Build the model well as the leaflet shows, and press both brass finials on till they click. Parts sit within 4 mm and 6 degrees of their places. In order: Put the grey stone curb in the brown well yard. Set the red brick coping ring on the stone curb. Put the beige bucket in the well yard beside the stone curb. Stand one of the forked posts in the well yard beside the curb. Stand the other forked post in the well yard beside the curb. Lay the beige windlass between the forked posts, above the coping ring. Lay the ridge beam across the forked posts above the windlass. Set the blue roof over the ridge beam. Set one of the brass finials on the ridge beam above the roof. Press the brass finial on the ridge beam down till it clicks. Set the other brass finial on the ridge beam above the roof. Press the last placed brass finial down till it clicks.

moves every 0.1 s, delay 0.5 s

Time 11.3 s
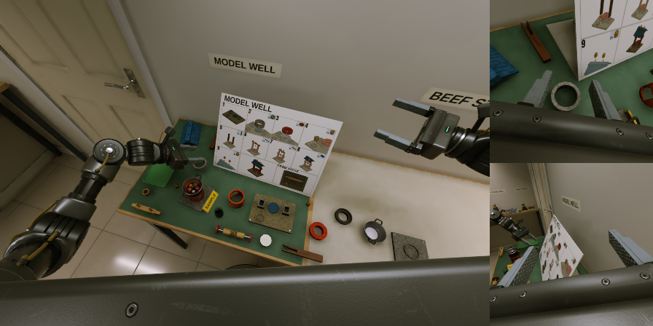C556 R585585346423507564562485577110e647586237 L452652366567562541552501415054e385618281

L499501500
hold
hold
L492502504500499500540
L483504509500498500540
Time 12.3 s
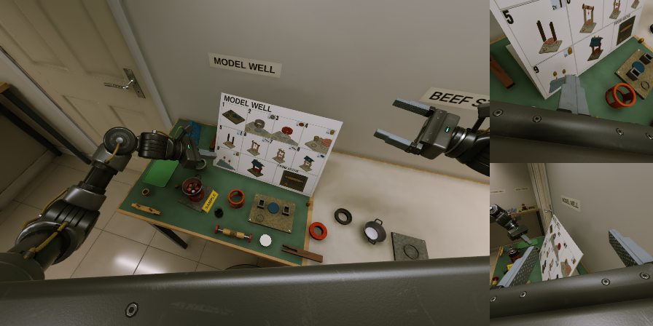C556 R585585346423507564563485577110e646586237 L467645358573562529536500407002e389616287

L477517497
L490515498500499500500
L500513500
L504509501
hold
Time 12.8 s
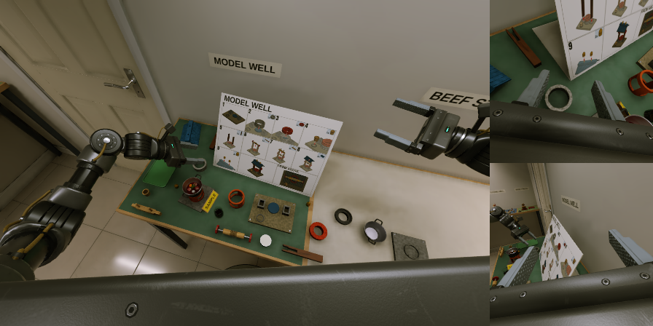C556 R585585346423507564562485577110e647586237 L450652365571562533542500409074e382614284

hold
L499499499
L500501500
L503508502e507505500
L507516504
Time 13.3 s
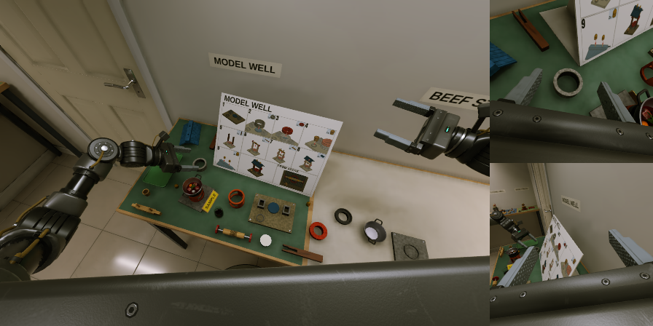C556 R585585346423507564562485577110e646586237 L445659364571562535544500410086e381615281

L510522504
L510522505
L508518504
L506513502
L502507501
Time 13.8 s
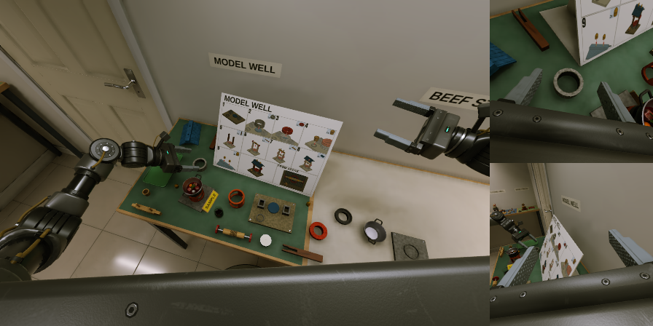C556 R585585346423507564562485577110e647586237 L445660365570562535544500410086e382615282

hold
L500500500
L500500500500500500460
L500500500500500500460
L500500500500500500460
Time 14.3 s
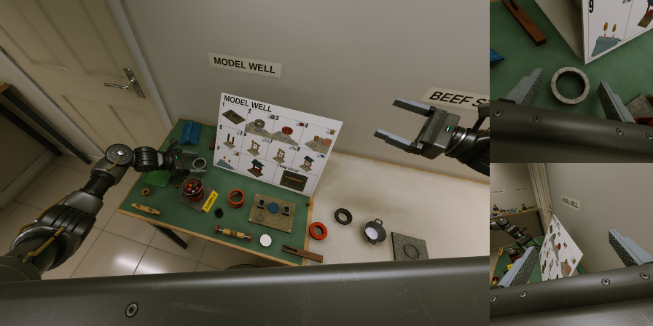C556 R585585346423507564562485577110e647586237 L449670367571562535544500410086e388617284

L500500499500500500460
L500500499500500500490
L500500500500500500490
L500500500500500500490
hold
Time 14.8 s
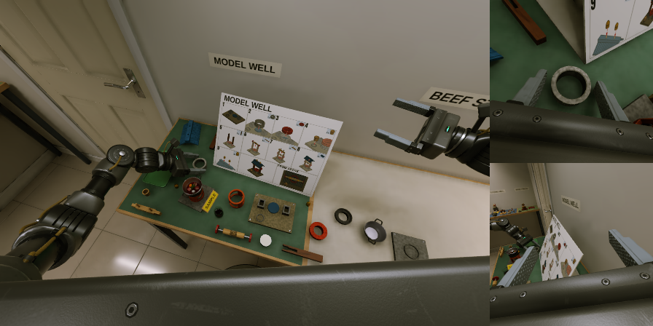C556 R585585346423507564562485577110e647586237 L449671367570562535544500410067e388618284

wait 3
L499489499
L500476498500501500500
L507462495500504500500
L516456491500507499500
L528457487500510499500e503493511
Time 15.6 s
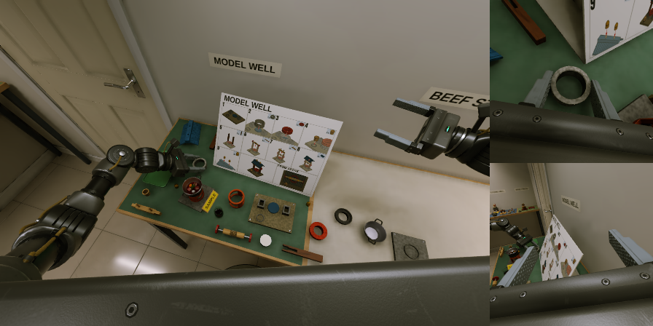C556 R585585346423507564562485577110e647586237 L450671367570562535544500410056e388618284

L536463482500511500500e508495513
L544472478500511500500e507494513
L546481475500511500500e509496512
L547489472500510499500
L549495471500510499500e517504508
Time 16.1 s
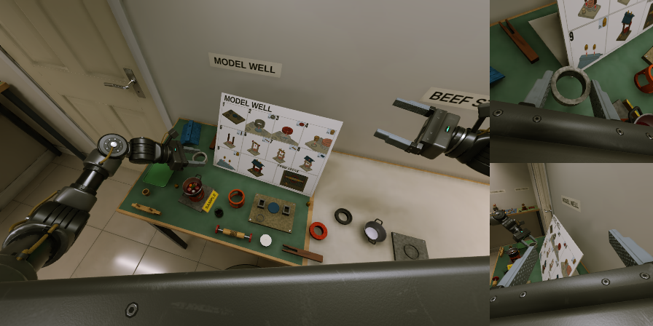C556 R585585346423507564562485577110e647586237 L454655364573562530539500408056e385615285

L548502470500509500500e516503508
L547506470500509500500
L546510469500508500500
L544512469500507500500
L544515468500507500500
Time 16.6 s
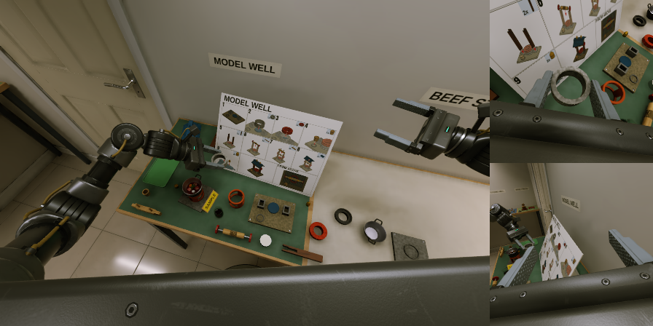C556 R585585346423507564562485577110e647586237 L477644352577561516521500402056e390614291

L542517468500507500500
L542520468500507500500
L539521470500506500500
L535520472500506499500
L527518478500505499500e522511490
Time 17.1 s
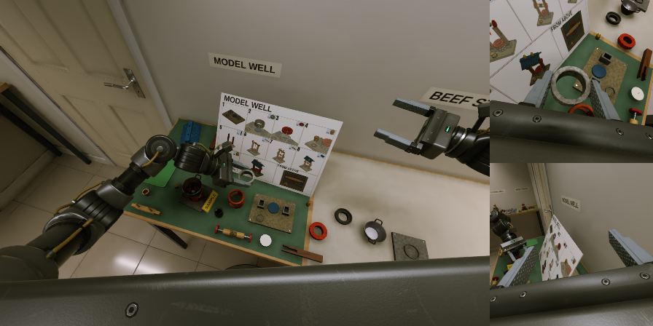C556 R585585346423507564562485577110e646586237 L501649336578562505506500400056e401618292

L515517486500503500500
L505514494
L500509499
hold
hold
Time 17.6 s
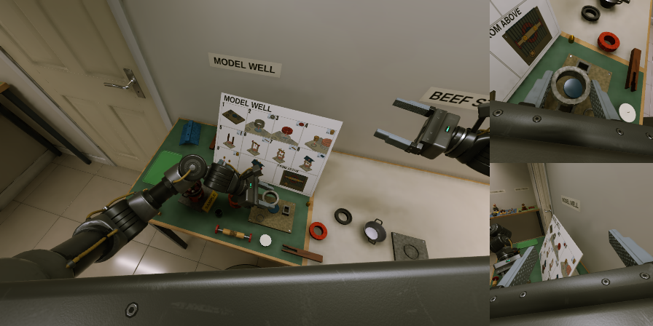C556 R585585346423507564563485577110e646586237 L521659320579561496494500400056e415624289

L500499500
hold
hold
L500501500
L500503500
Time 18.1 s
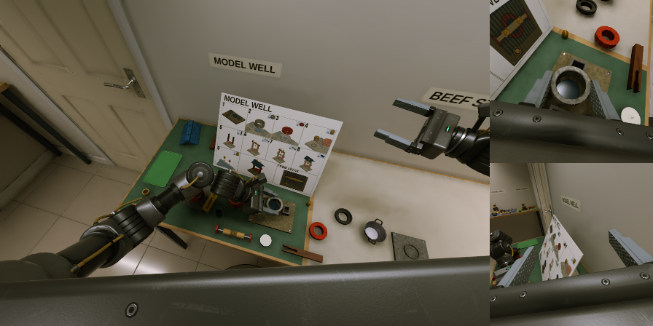C556 R585585346423507564562485577110e647586237 L524664318579561494493500400056e419627286

L500504500
L499504500
L499504500
L499504500
L500503500
L500503500
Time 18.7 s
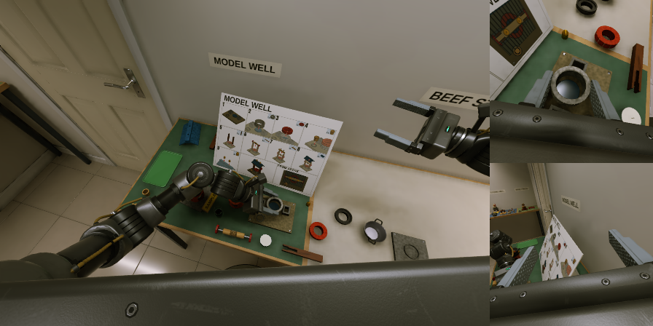C556 R585585346423507564562485577110e647586237 L524665318579562494493500400056e419627286

L500503500
L500504500
L500503500
hold
hold
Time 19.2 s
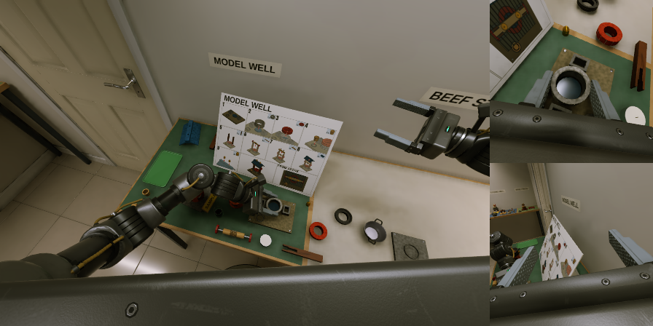C556 R585585346423507564562485577110e647586237 L523667318579561494493500400056e419627286

L499501500500500500515
hold
hold
hold
hold
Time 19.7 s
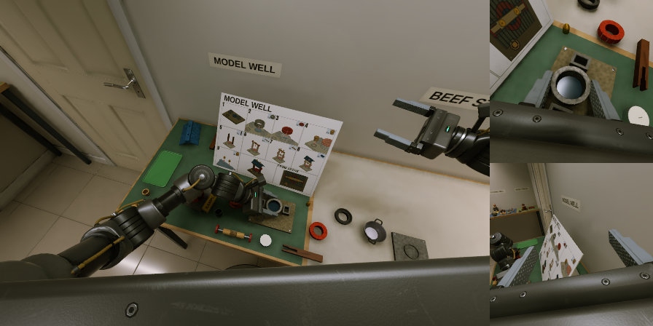C556 R585585346423507564562485577110e646586237 L524668318579561494493500400056e420627286

hold
R495510496500500500477 L493492500
R489523491 L484483501
R482536486 L474473503500494500500
R478544482499500499500 L465467504500488500500
R476548478497500498500 L458466504500484500500e462500482
R477550476496500496500 L453467505500482500500e460498480
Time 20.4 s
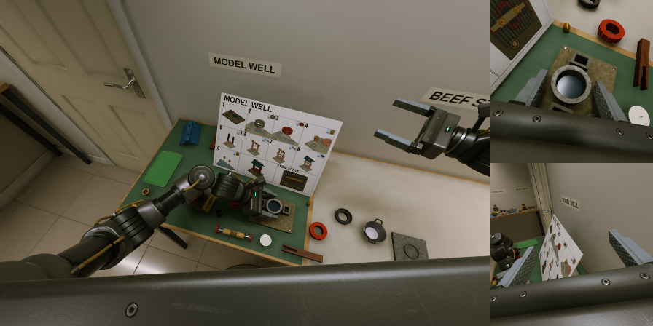C556 R585585346423507564562485577110e646586237 L523669318579561494493500400071e419627286

R479550475495499495500 L451471506500482500500e459496479
R481550472494499495500 L447474507500481500500
R484549468492499494500 L445478507500481500500
R486547463490499492500 L443481507500480500500
R490544458488498490500 L443485506500480499500
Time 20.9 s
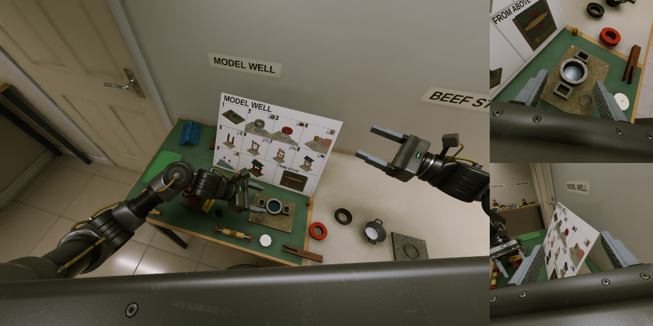C556 R576604339424509564562485577087e641595231 L509655320578562506507500400071e405626282

R494541454487498489500 L442488506500480499500
R496539452486498488500 L441491507500480500500
R496538452485499488500 L441494507500480500500
R495537457486499488500 L440498507500480500500
R493535464487498489500 L439500506500480500500
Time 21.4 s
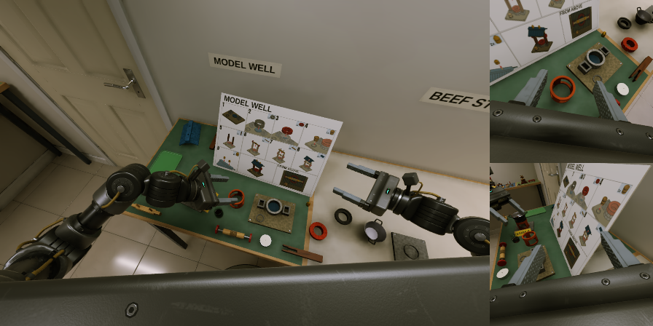C556 R567630323424524561560489579087e637598221 L482642323572562532540500408071e383622270

R492527480491499493500 L440503505500480500500
R494519494 L440506506500480500500
R497510501499500499500 L439509506500480500500e489488458
R499503501499499499500 L440511505501481501500e493490461
R500500500 L441514503501483501500e495490465
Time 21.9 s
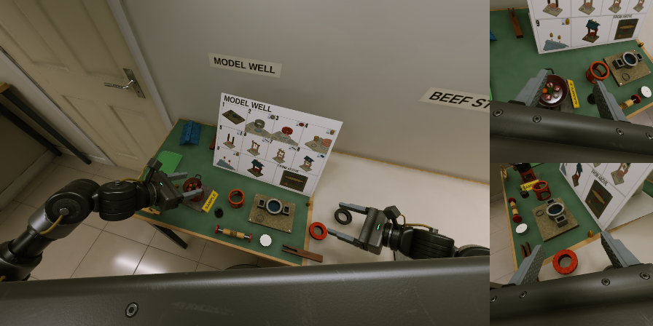C556 R564650299431553549557497582087e638592212 L451638327556562555570500429071e363613252

L445514503500485500500e496491472
L455512502500489500500
L469509501500493500500
L484505501
hold
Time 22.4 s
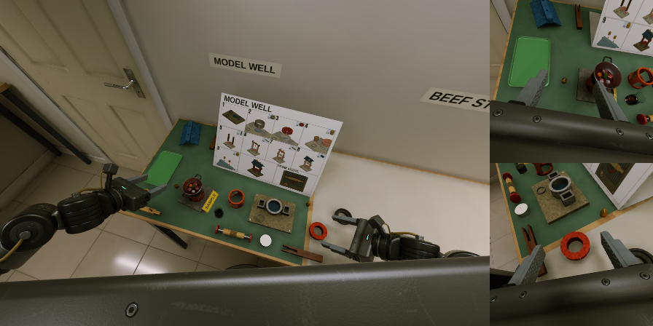C556 R562659294434561544555500583087e637595213 L419641329534562571590500457071e354605231

L500501500
hold
R499501500
R496508503
R493516505
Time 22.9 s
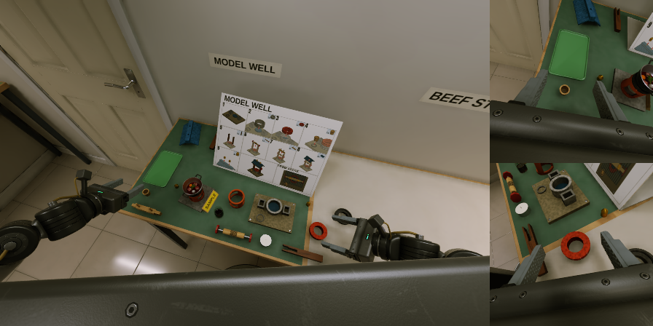C556 R562659294434562543555500583087e637595213 L400646330522561576596499472071e352600222

R491522507
R491523507
R492518506
R494513504
R497507501
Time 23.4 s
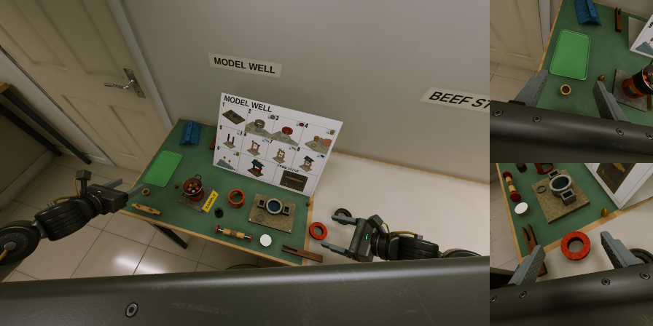C556 R561660295434562543555500583087e636596214 L399646330522561576596500473071e353601222

hold
hold
R500500500500500500460
R500500500500500500460
R500500500500500500460
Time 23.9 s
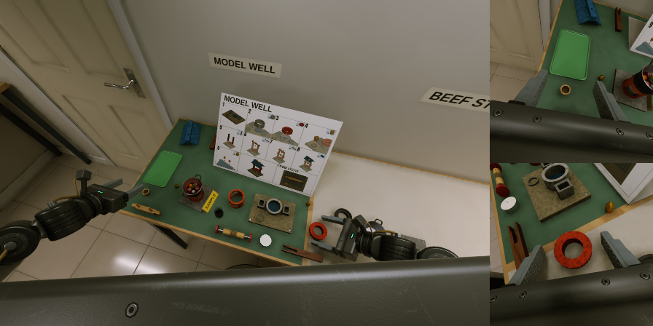C556 R557670298434562543555500583087e630606216 L399646330522562576596500473071e352601222

R500500500500500500460
R500500500500500500460
R500500500500500500490
R500500500500500500490
R500500500500500500490
hold
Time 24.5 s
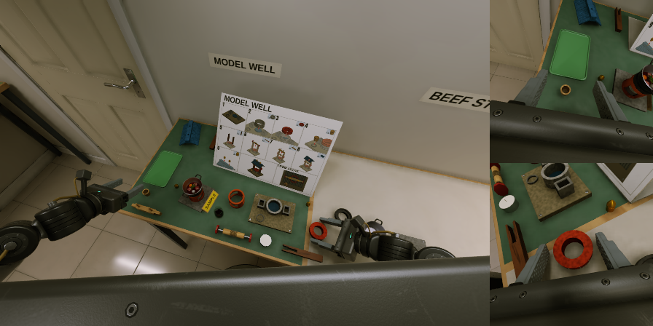C556 R557671298434562543555500583066e630606216 L399646330522562576596500473071e353601222

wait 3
R501491500
R500483500
R493480505
R482480510
R471478517
R462477521500498500500
R457480522500497501500
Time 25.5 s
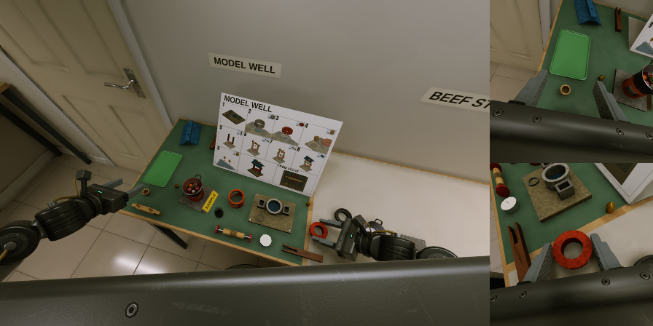C556 R557668298434562543555500583058e630605216 L399646330522562576596500473071e353601222

R456484523500497501500
R455493524500496500500
R456500524500496500500e465531541
R463505522500496500500
R473507517
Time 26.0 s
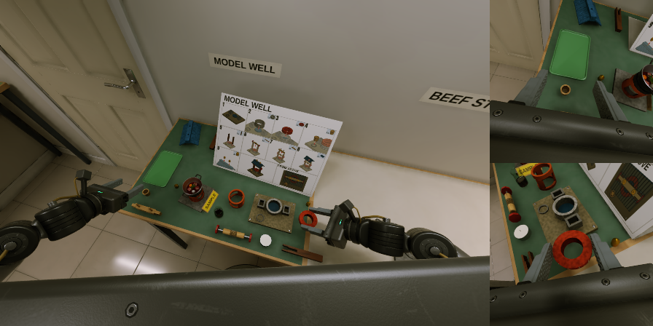C556 R544657305434562543554500584058e630610225 L399646330522562576596500473071e353601222

R486510510500499500500
R496512503
R500508499
R501503499
hold
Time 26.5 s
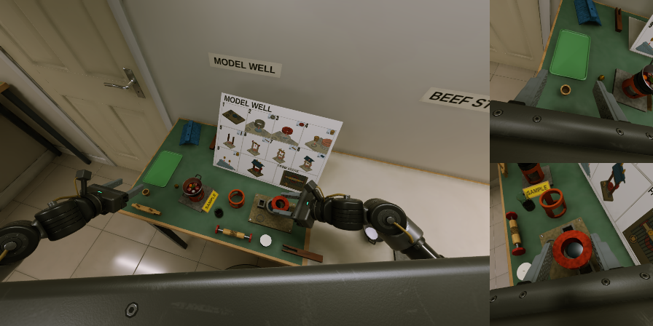C556 R523656317431561538548500588058e615625245 L400646330522562576596500473071e353601222

hold
R500500500
R500502500
R500504500
R500505500
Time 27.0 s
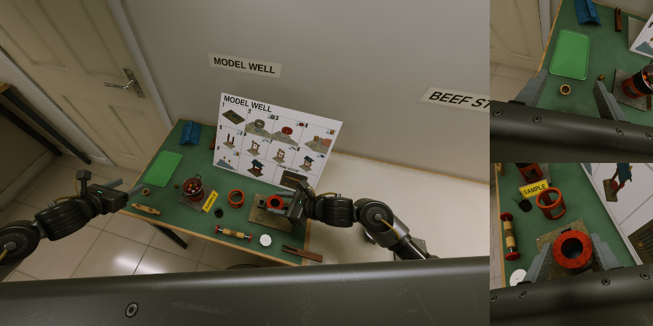C556 R520660319431561538548500588058e610628247 L399646330522562576596500473071e352601222

R500504500
R500503500
R500503500
R500503500
R500504500
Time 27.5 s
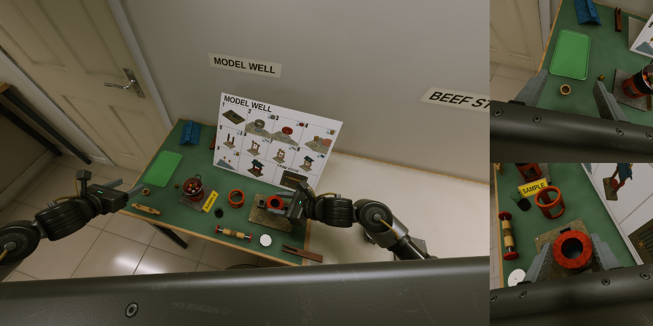C556 R520661319431561538548500588058e610628247 L399646330522562576596500473071e352601222

R501504500
R501504500
R500503500
hold
hold
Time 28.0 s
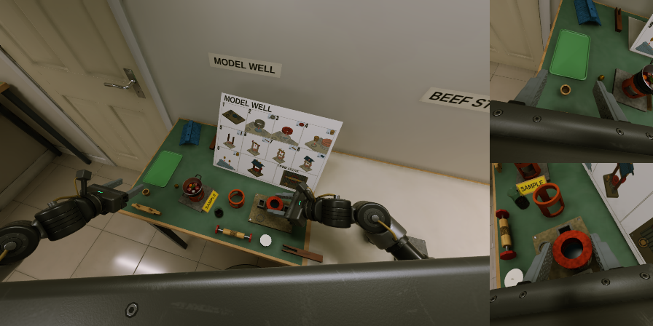C556 R520663319431561538548500588058e609628246 L399646330522562576596500473071e353601222

R500500500
hold
hold
hold
R500500500500500500514
hold
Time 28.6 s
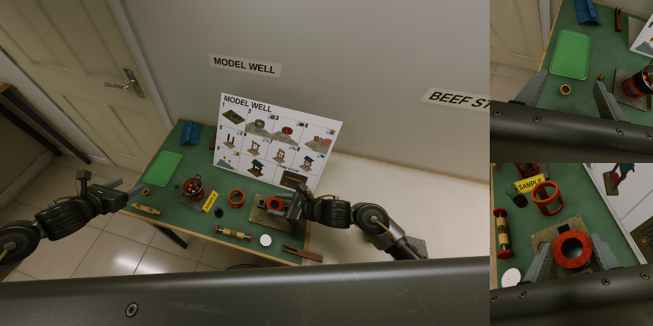C556 R520664319431561538548500588058e609628245 L399646330522562576596500473071e353601222

hold
hold
hold
hold
hold
hold
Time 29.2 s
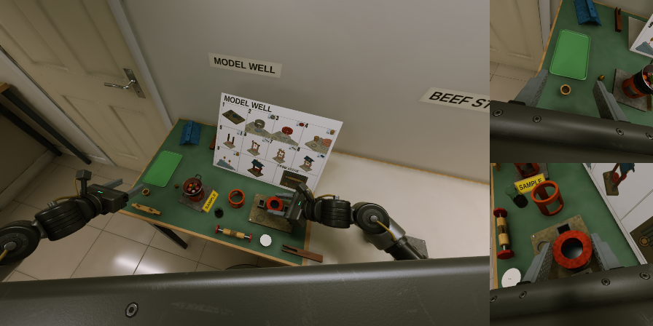C556 R520664319431561538548500588066e609628245 L399646330522562576596500473071e353601222

R506494497 L500507500500499500480
R513487493 L500515500
R522485487500498499500 L500522499
R529487483500497499500 L500526499500500501500
R537491478499496498500 L501524499
R542494475499495498500 L500517500
R545497473499493498500 L500508500
R542499474499493498500
